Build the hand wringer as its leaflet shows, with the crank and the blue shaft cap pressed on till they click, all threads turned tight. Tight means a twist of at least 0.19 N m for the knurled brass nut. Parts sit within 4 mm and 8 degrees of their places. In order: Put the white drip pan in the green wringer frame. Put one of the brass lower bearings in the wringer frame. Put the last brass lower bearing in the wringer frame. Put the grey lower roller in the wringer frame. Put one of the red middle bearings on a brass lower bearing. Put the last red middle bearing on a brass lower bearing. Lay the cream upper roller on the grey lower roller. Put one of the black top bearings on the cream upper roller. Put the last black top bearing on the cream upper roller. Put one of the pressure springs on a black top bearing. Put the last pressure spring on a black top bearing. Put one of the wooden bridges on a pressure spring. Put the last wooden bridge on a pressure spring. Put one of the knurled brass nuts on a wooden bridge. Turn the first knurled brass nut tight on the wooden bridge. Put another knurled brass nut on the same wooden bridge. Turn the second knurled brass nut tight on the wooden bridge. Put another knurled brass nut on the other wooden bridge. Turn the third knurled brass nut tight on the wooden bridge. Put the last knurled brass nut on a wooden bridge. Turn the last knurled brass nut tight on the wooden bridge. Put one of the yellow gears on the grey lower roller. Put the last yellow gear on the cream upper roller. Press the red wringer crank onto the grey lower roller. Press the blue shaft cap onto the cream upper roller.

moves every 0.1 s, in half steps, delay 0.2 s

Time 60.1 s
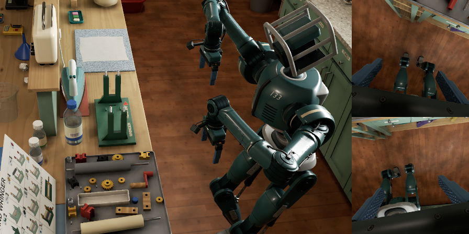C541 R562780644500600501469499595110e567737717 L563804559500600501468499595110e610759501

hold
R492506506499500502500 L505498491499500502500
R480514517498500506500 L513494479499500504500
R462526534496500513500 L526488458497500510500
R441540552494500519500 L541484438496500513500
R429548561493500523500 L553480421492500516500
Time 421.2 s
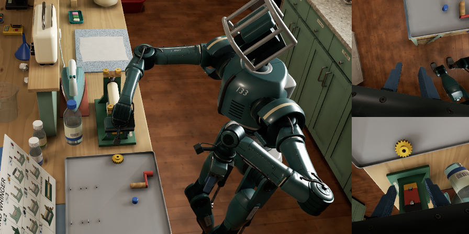C541 R476829595488589544402498478059e498765643 L557794506476597489517515597034e632761475

R501522492
R500506498
hold
hold
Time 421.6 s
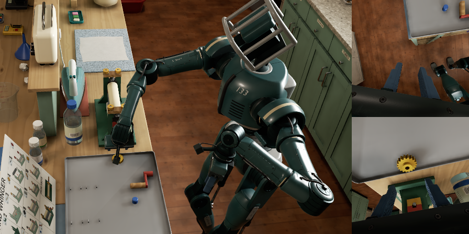C541 R477840591489585552402500480059e501772632 L557794506476597489517515597034e632761475

R500508500
R500516502
R500530502
R500538502
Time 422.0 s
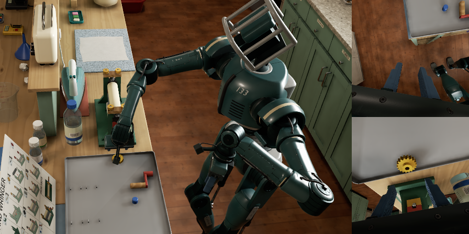C541 R477840591489585552402500480059e501772632 L557794506476597489517515597034e632761475

R500544500
R500542500
R500534500
R500526500
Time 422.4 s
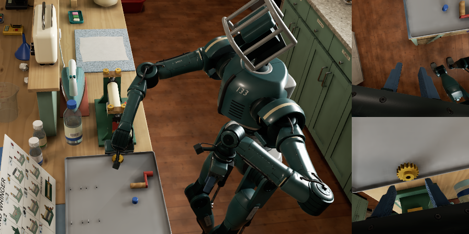C541 R477848591489585552402500480059e502776631 L557794506476597489517515597034e632761475

R500516500
R500510500
hold
hold
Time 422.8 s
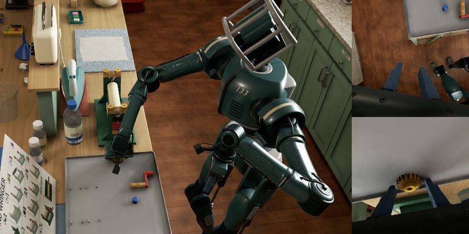C541 R477854592489585552402500480059e503780630 L557794506476597489517515597034e632761475

R500500498500500500472
hold
R500500500
hold
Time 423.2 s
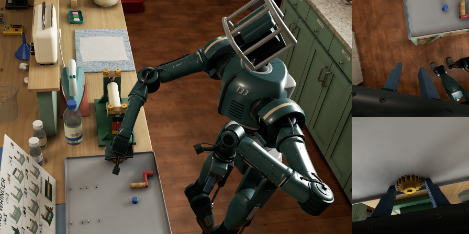C541 R477854591489585552402500480055e503780629 L557794506476597489517515597034e632761475

hold
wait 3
R500492500
R500480500
R500456502496500500500
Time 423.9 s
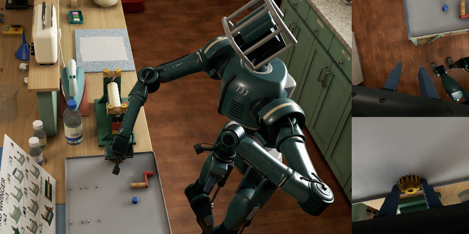C541 R477854591489585552402500480043e503780629 L557794506476597489517515597034e632761475

R499432508494498497500
R496408518486498497500
R494396524480496498500
R493388529474494498500
